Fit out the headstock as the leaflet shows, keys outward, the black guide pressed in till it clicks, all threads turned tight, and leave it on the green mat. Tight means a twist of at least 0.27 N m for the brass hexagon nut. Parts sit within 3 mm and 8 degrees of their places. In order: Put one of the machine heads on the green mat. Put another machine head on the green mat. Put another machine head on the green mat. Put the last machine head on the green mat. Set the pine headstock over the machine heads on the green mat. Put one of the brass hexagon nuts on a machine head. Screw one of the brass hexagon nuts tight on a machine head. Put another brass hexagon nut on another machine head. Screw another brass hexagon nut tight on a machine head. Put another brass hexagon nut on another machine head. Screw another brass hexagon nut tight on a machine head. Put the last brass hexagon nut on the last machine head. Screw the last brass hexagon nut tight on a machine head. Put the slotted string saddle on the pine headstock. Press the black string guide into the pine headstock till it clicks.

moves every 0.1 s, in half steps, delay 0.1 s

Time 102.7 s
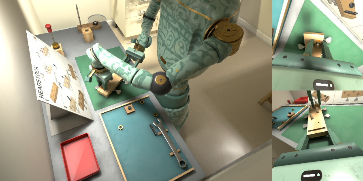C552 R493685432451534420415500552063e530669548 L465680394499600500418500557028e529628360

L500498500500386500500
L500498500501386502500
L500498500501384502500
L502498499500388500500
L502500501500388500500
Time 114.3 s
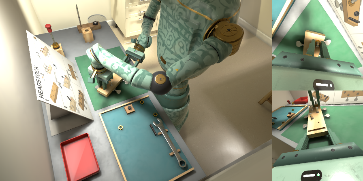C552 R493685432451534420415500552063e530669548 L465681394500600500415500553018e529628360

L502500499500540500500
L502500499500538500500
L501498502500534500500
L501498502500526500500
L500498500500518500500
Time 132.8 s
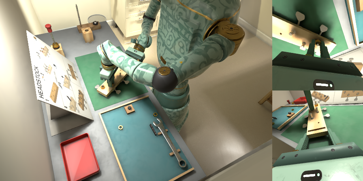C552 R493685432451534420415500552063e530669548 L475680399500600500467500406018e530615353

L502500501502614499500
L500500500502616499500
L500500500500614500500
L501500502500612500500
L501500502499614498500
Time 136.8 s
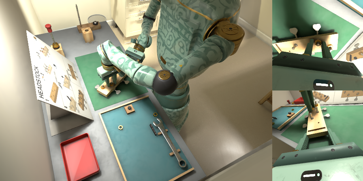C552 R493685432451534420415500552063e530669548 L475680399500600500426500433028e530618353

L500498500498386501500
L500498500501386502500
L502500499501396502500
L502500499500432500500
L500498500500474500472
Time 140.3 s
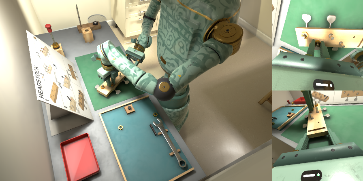C552 R493685432451534420415500553063e531669548 L475680399501600500568500573021e533634357

L502498501501454502500e501500498
L502500499500412500500
L500500500500390500500
L499500498500384500500
L501500498500384500500
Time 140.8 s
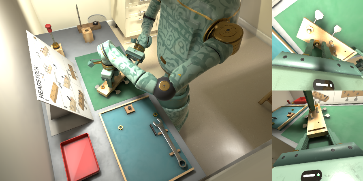C552 R493685432451534420415500553063e530669548 L475680400500600500522500597028e533632356

L501498498498386501500
L500498500498386501500
L501498502500386500500
L500498500501384502500
L502500499501384502500e498484494
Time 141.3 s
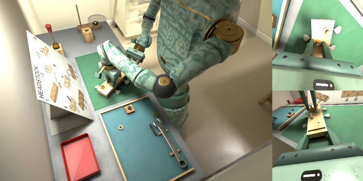C552 R493685432451534420415500552063e530669548 L475680399500600500420500560028e532626354

L502500499500386500500
L500498500500388500500
L500498500500386500500
L500500500500386500500
L500500500500386500500
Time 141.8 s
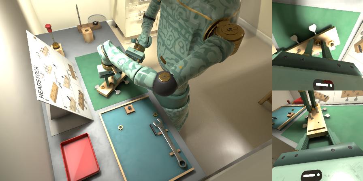C552 R493685432451534420415500552063e530669548 L475680399500600500405500470028e531620353

L500498500500384500500
L502498499500384500500
L502498499500386500500
L500498500500388500500
L500500500500394500500
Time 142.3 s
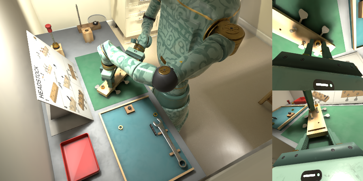C552 R493685432451534420415500553063e530669548 L475680399500600500488500401028e530614352

L500498500498430501500
L502498499500474500472
L500498500500496500500
hold
hold
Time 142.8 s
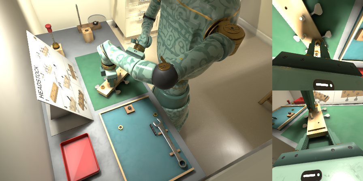C552 R493685432451534420415500553063e530669548 L475680399500600500530499405019e529610353

L501500502500508500500
L501500502500548500500
L501500502502590499500
L501500502502610499500
L501500502502614499500
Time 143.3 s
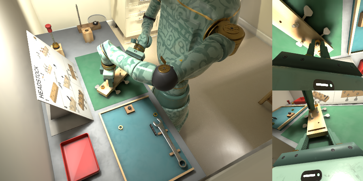C552 R493685432451534420415500553063e531669548 L475680399500600499497499400018e529612353

L501500502502616499500
L501500502502616499500
L501500502500616500500
L501500502500616500500e505532505
L501500502502614499500
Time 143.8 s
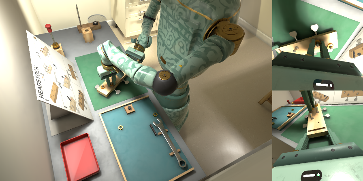C552 R493685432451534420415500553063e531669548 L475680399500600499407500462018e530619353

L501500504501614498500
L501500504499616498500
L501500504502616499500
L501500504502616499500
L502500501502616499500
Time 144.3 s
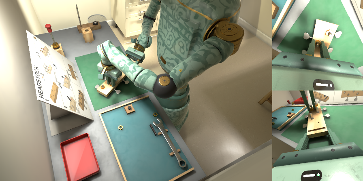C552 R493685432451534420415500553063e531669548 L475680399500600500420500560018e532625354

L501500502502616499500
L501500502501616498500
L501500502500614500500
L501500502500616500500
L502500501502614499500e505528511
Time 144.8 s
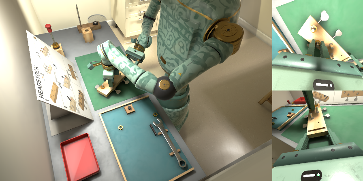C552 R493685432451534420415500553063e531669548 L475680399500600500513500599018e533630356

L501500502502606499500
L501500502500568500500
L501500502500526500500
hold
hold
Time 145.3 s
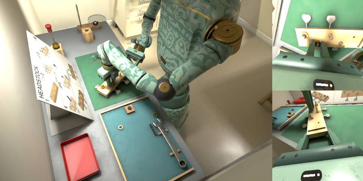C552 R493685432451534420415500553063e531669548 L475680399500600500568500573018e534635357

L501500502500500500510
hold
hold
L502500499
L502500499500492500500
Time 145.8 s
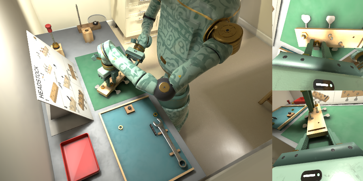C552 R493685432451534420415500552063e530669548 L475680400500600500569500573028e533635358

L502500499500452500500
L499500498500410500500
L499498498500390500500
L500498500500386500500
L502500499500386500500
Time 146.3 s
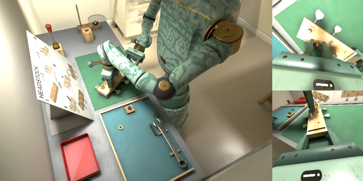C552 R493685432451534420415500552063e530669548 L475680399500600500511500599028e533632356

L502500499498386501500
L500498500498386501500
L500498500501386502500e497484495
L500498500501386502500
L502500499500386500500
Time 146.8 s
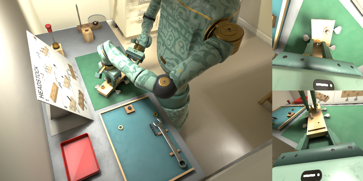C552 R493685432451534420415500552063e530669548 L475680399500600500420500560028e532626354

L500498500500384500500
L500498500500386500500
L500498500500388500500
L500500500500386500500
L500500500498384501500
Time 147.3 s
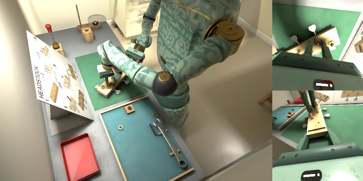C552 R493685432451534420415500553063e530669548 L475680399500600500404500470028e531620353

L502498499498388501500
L502498499500386500500
L500498500501384502500
L500500500501386502500e498484499
L502500499500394500500
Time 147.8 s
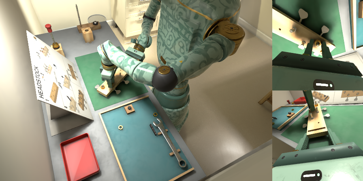C552 R493685432451534420415500553063e530669548 L475680399500600500489500401028e530614353

L500498500500432500500
L500498500500474500472
hold
hold
hold
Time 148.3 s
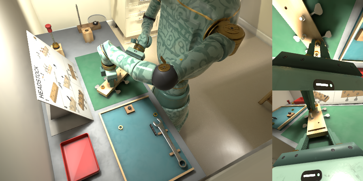C552 R493685432451534420415500553063e530669548 L475680399500600500530500405019e529612353

L500500500500508500500
L500500500500548500500
L501500502500590500500
L501500502502610499500
L501500502502614499500
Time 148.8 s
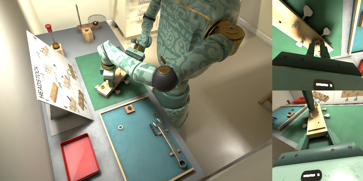C552 R493685432451534420415500553063e530669548 L475680399500600500497500400018e529614353

L501500502500616500500
L501500502500616500500
L501500502501614498500
L501500502501614498500
L501500504502614499500
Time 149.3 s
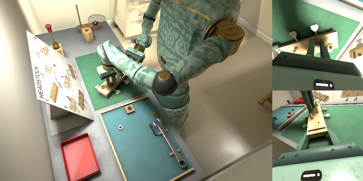C552 R493685432451534420415500553063e531669548 L475680399501600500408500462018e531620353

L501500504502614499500
L501500504502616499500
L501500504502614499500
L503500503502614499500
L503500503500614500500
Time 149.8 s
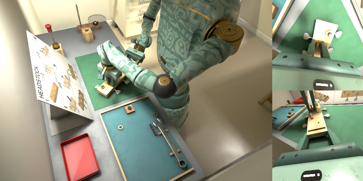C552 R493685432451534420415500553063e531669548 L475680399500600500415500552018e532625354

L501500504500614500500e505528509
L501500502501616498500
L501500502501614498500
L501500502502614499500
L501500502500614500500
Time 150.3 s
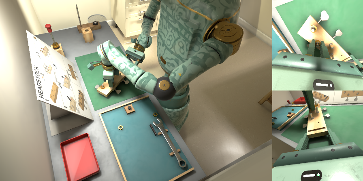C552 R493685432451534420415500552063e530669548 L475680399500600500503500600018e533631356

L501500502500606500500
L501500502500570500500
hold
hold
hold
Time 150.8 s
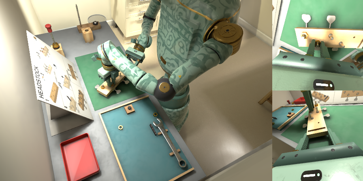C552 R494685432451534420415500553063e530669548 L475680399500600500568500573018e533635357

L500498500502500499510
L500498500502494499500
L500498500500454500500
L502500499500410500500
L502500499500388500500e497484495
L502500499500388500500
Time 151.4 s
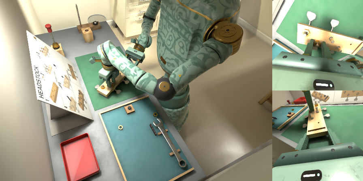C552 R493685432451534420415500552063e530669548 L475680399500600500541500591028e533633356

L500498500498386501500
L500498500498384501500
L500500500500384500500
L499500498500386500500
L499498498500386500500
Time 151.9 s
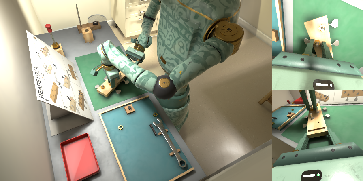C552 R493685432451534420415500552063e530669548 L475680399500600500451500587028e532628355

L502498499500388500500
L502498501500386500500
L500500500498386501500e497484497
L500500500498386501500
L500498500500386500500
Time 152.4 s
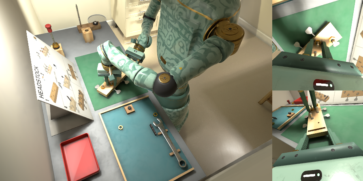C552 R493685432451534420415500552063e530669548 L475680399500600500400500490028e531622353

L500496500500386500500
L502500499500384500500
L502500499500386500500
L500498500498386501500
L500498500498386501500
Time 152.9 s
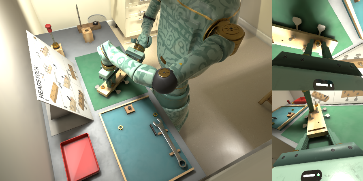C552 R493685432451534420415500552063e530669548 L475680399500600500459500409028e530616352

L500498500501392502500
L500498500501432502500
L502500499500474500472
hold
L500500500
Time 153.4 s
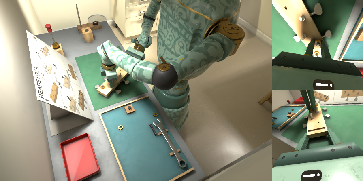C552 R493685432451534420415500552063e530669548 L475680399500600500530500405018e529611353

hold
L500500500500508500500
L500500500500548500500
L500500500500590500500
L501500502502610499500
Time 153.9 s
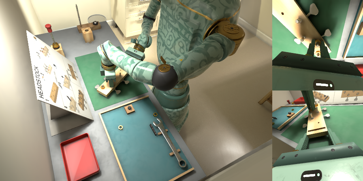C552 R493685432451534420415500553063e530669548 L475680399500600500507500400018e529612353

L501500502501614498500
L501500502499614498500
L502500501500616500500
L502500501502614499500
L501500502502614499500
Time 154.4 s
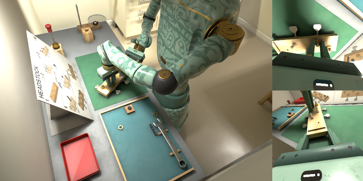C552 R493685432451534420415500552063e530669548 L475680399500600500417500444018e530618353

L501500502502614499500
L501500502500614500500
L501500502500614500500e505526505
L501500502502616499500
L501500502502614499500
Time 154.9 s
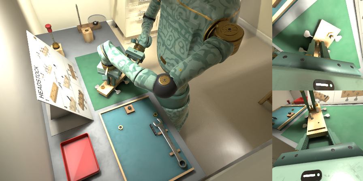C552 R493685432451534420415500553063e530669548 L475680399500600500406500534018e531624353

L501500502500614500500
L501500502500614500500
L501500502501614498500
L501500502499614498500e505526511
L501500502500614500500
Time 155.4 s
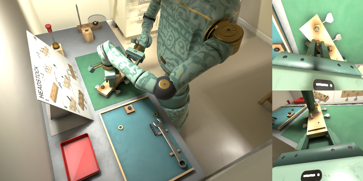C552 R494685432451534420415500553063e531669548 L475680399501600500492500600018e532630355

L502500501502616499500
L502500501502610499500
R500500500500500500500 L500500500500466500500
hold
hold
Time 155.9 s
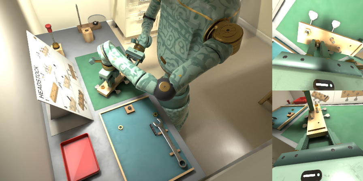C552 R493685432451534420415500553063e530669548 L475680399500600500533500594019e533633357

hold
hold
L500498500500498500510
hold
hold
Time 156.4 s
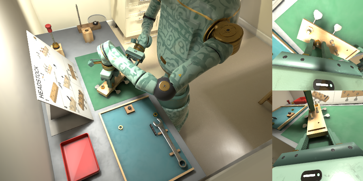C552 R493685432451534420415500553063e531669548 L475680399500600500529500596029e533632356

hold
L500500500500486500500
L500500500498450501500
L502500499498420501500
L500498500501408502500
L500500500501404502500
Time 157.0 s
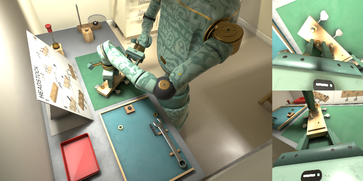C552 R493685432451534420415500553063e531669548 L475680399500600499497501600028e532630356

L500498500500404500500
L502500501500420500500
L500498500500454500500e500498500
L500498500500486500472
hold
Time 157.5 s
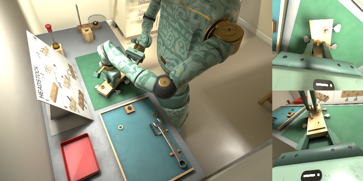C552 R493685432451534420415500553063e531669548 L475680399500600500432500573028e532627354

hold
L500500500500500500500
L500500500500506500500
L500500500500520500500
L500500500500532500500
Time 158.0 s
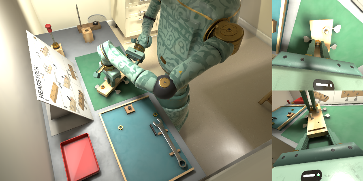C552 R494685432450534420415500553063e531669548 L475680399500600500434500575018e532627354

L502500501500536500500
L502500501500536500500
L502500499500526500500
L500500500500518500500
L500500500500514500500
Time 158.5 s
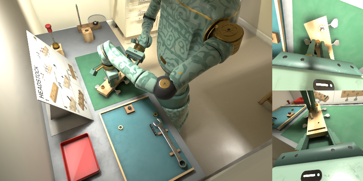C552 R494685432450534420415500553063e531669548 L475680399500600500455500589019e532629355

L502500499500514500500
L502500499500514500500
L502500499499514498500
L501500502499514498500
L501500502500516500500
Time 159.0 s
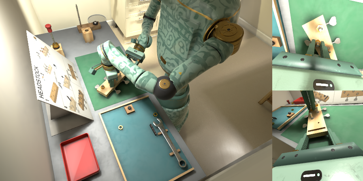C552 R494685432450534420415500553063e531669548 L475680399500600500465500594019e532629355

L502500499500516500500
L502500499500514500500
L502500499500514500500
L502500499500514500500
L502500499499514498500
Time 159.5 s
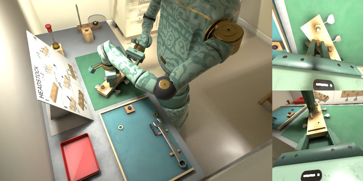C552 R494685432450534420415500553063e531669548 L475680399500600500476500597019e533630355

L500500500499516498500
L500500500500516500500
L502500499500514500500
L502500499500514500500
L502500499500514500500
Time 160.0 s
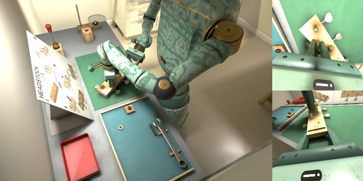C552 R494685432450534420415500553063e531669548 L475680399500600500487500599019e533630355

L502500499500516500500
L502500499500516500500
L502500499499516498500
L500500500499514498500
L500500500500514500500
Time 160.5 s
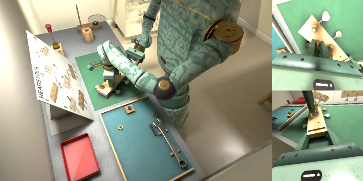C552 R494685432450534420415500553063e531669548 L475680399500600500498500600019e533631356

L502500499500518500500
L502500499500528500500
L502500499500536500500
L502500499500540500500
L500500500499536498500
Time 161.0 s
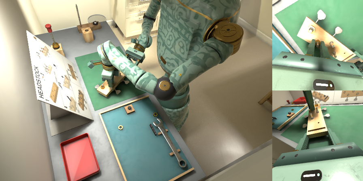C552 R494685432450534420415500553063e531669548 L475680399500600500516500599019e533632356

L500500500499528498500
L500500500500520500500
L500500500500516500500
L500500500500514500500
L500500500500514500500
